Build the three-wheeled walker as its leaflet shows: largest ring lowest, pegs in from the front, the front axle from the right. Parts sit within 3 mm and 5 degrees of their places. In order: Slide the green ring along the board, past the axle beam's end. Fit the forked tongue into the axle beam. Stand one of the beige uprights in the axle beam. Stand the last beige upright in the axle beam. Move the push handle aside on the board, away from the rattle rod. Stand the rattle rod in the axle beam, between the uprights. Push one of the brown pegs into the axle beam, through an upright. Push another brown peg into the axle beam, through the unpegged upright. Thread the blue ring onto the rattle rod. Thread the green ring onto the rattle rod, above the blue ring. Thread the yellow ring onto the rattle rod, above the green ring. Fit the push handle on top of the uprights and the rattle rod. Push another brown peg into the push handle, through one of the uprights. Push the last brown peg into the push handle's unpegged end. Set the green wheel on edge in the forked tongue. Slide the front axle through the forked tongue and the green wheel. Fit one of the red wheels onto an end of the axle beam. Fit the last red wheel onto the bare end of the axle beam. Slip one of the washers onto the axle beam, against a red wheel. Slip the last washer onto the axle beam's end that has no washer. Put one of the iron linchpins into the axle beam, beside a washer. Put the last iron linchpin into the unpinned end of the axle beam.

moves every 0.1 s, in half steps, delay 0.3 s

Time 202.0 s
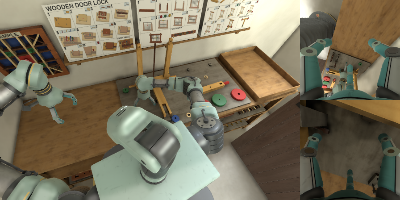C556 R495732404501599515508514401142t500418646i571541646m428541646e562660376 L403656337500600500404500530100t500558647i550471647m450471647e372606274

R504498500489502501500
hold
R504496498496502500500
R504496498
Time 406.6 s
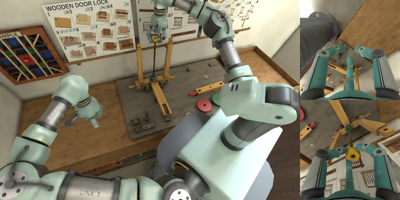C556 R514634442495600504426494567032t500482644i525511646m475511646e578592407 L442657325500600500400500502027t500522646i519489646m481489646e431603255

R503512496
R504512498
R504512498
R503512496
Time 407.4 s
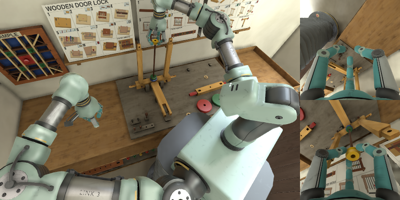C556 R514638442496600503426495567032t500482644i525511646m475511646e578594408 L442657325500600500400500502027t500522646i519489646m481489646e431603255

R503510496
R503510496
R503508496
hold
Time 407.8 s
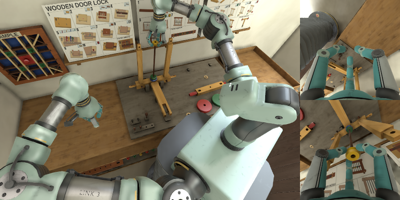C556 R514641442496600503426495567032t500482644i525511646m475511646e579595409 L442657325500600500400500502027t500522646i519489646m481489646e431603255

hold
hold
hold
R504502498504500503500
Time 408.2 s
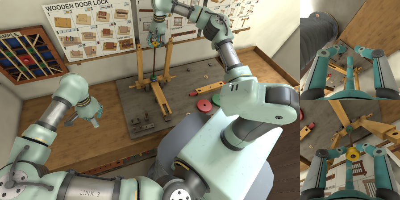C556 R514642442496600504426495567032t500482644i525511646m475511646e579596409 L442657325500600500400500502027t500522646i519489646m481489646e431603255

R504506498508500507500
R505516497516500517500
R506524494521500523500
R509530495528500531500
R506534494529498534500
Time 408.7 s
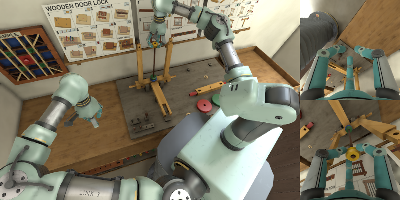C556 R513643442493600507426490567032t500482644i525511646m475511646e582597410 L442657325500600500400500502027t500522646i519489646m481489646e431603255

R506536494530498536500
R505540493530498536500
R503548494526500532500
R503564494523500526500
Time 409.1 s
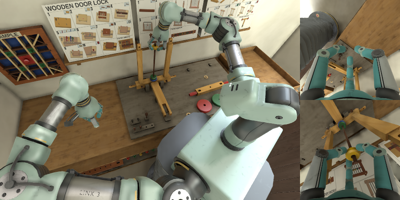C556 R514649442477595522430468563032t500482644i525511646m475511646e596603413 L442657325500600500400500502027t500522646i519489646m481489646e431603255

R502586495514500518500t500502499i487497496
R503604496
R501616497
R502622499
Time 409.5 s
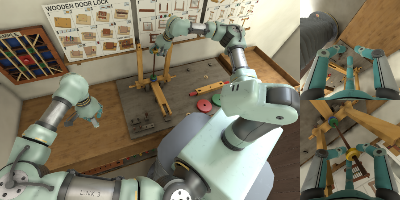C556 R514658442463586534436449558033t500481644i525512646m475511646e606613415 L442657325500600500400500502027t500522646i519489646m481489646e431603256

R501624497i487496496
R503624496
R503624496i487495495e488558499
R503622496
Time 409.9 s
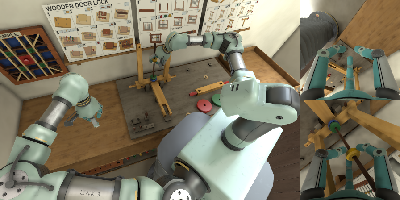C556 R514678442461585535437448557033t500481644i525512646m475511646e607623415 L442657325500600500400500502027t500522646i519489646m481489646e431603256

R501614497
R501604497
R502580499
R501554497
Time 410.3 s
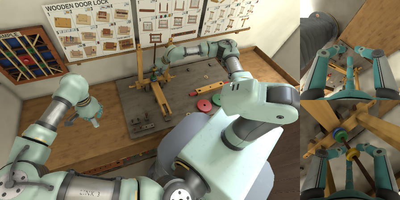C556 R514698442461585535437448557033t500481644i525511646m475511646e606632415 L442657325500600500400500502027t500522646i519489646m481489646e431602256

R502528499
R503512496t500501500m512496496
Rt500499501i487494495
Rm513494495
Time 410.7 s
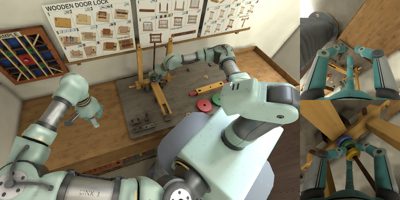C556 R514708442461585535437448557032t500484642i526512646m476513646e605638415 L442657325500600500400500502027t500522646i519489646m481489646e431602256

R502508499500500500500t500497502
hold
hold
hold
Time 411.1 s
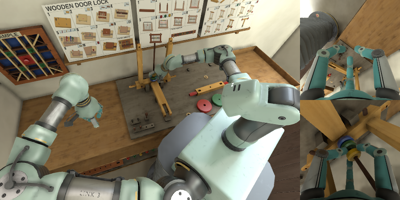C556 R514708442461585535437447557032t500484642i526513646m475513646e604638414 L442657325500600500400500502027t500522646i519489646m481489646e431602256

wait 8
Ri486494495
hold
hold
hold
hold
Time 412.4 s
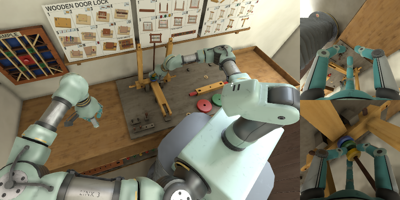C556 R514708442461585535437447557032t500484642i526513646m475513646e604638414 L442657325500600500400500502027t500522646i519489646m481489646e431602256

hold
R502498499500500500500t500496502i485494494
hold
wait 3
R502498499
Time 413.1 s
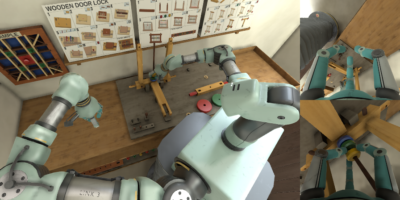C556 R513708442461585535437447557033t500483643i525512646m475512646e604638415 L442657325500600500400500502027t500522646i519489646m481489646e431602256

hold
hold
Rt500499502i486495495
Rt500499501i488496496m512497496
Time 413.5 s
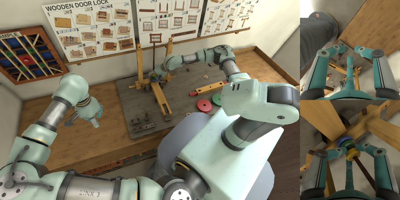C556 R513708442460585535437447557033t500482643i525512645m475511646e604638415 L442657325500600500400500502027t500522646i519489646m481489646e431602256

R503504496i495498498m505499498
R504508495t500499500i501500500m499500500
R504510495t500498500i501501500m498501500
Rt500495501i502501500m498501500
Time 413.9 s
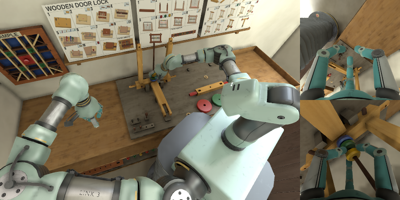C556 R513708442461585535437447557033t500482643i526512646m475511646e604638415 L442657325500600500400500502027t500522646i519489646m481489646e431602256

Rt500492502i503502500m497502500
Rt500490503
Rt500489504i501501500m499501500
Rt500488504i499500500
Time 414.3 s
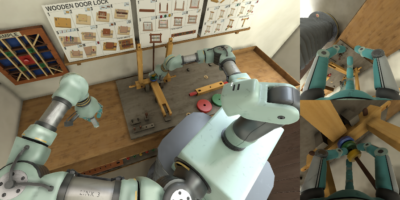C556 R514709442460585535437447557036t500484641i528513646m472513646e605638414 L442657325500600500400500502027t500522646i519489646m481489646e431602256

Rt500487505
Rt500486505i499499500
R505506497499500498500t500485506
R505506497t500484506
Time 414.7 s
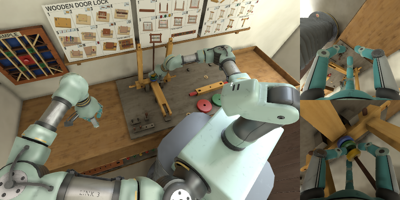C556 R513708442460585535437447557039t500482640i529514646m471514646e605638414 L442657325500600500400500502027t500522646i519489646m481489646e431602256

Rt500483506
Rt500483506
Rt500482506
Rt500481506
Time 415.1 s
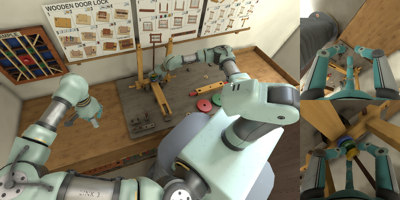C556 R513708442460585535437447557039t500481641i529513646m471514646e604638415 L442657325500600500400500502027t500522646i519489646m481489646e431602256

R510506493t500481506
R518502486t500480507
R530494475
R540484465t500480506
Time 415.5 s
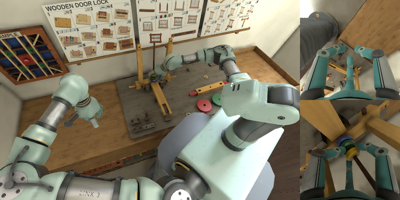C556 R513707442460585535437447557041t500479641i529513646m471514646e605638415 L442657325500600500400500502027t500522646i519489646m481489646e431602256

R545466461t500499500i500501500m500501500
R546460458t500507498i500502500m500502500
R539466463i500503501
R528474472
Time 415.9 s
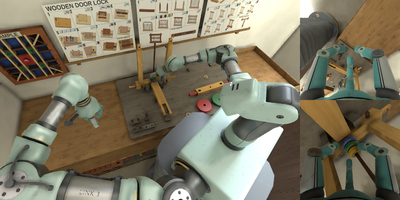C556 R518706438461585535437448557053t500461648i528513646m471514646e610637414 L442657326500600500400500502027t500522646i519489646m481489646e431602256

R517484482t500501500m500501500
R509492491t500499500
hold
hold
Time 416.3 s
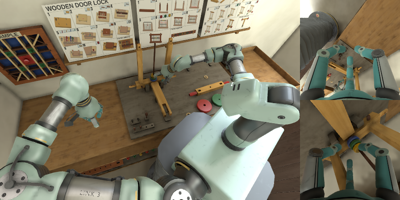C556 R524702433461585535437447557050t500467646i529516647m471516646e616635414 L442657325500600500400500502027t500522646i519489646m481489646e431602256

hold
hold
hold
hold
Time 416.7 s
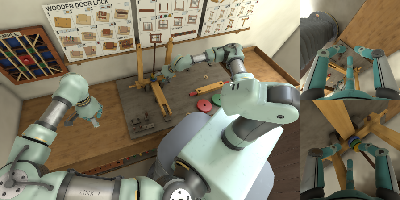C556 R524702433461585535437448557051t500466646i529516647m471516646e616635413 L442657325500600500400500502027t500522646i519489646m481489646e431602256

R498496496
hold
hold
hold
hold
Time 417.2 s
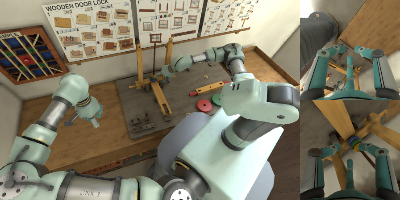C556 R524701433461585535437448557051t500466646i529516647m471516646e616635413 L442657325500600500400500502027t500522646i519489646m481489646e431602256

R520498496499504498500t500493500i507504500m494504500
R547498495499508494500t500487500i512507500m488507500
R585498494496514488500
R614500494493518483500
R633504495491522482500
